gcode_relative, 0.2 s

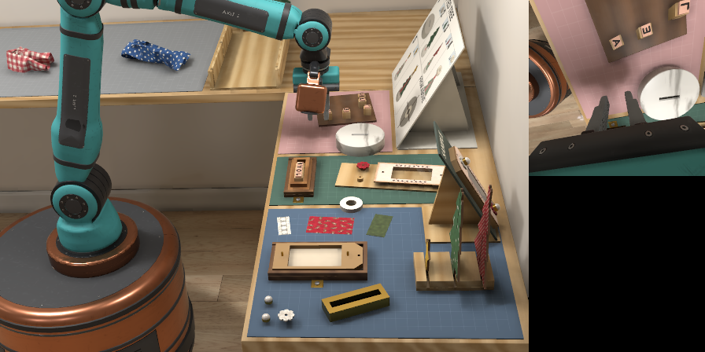R 724 30 869, 0 -1 -100, 100 8 0, 29. Camera 983 -1813 1862, -18 83 -53, 98 17 -8

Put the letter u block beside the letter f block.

G91 G1 X20.2 Y41.4 Z-0.6 A-0.1 B0.0 C0.6 S28.8
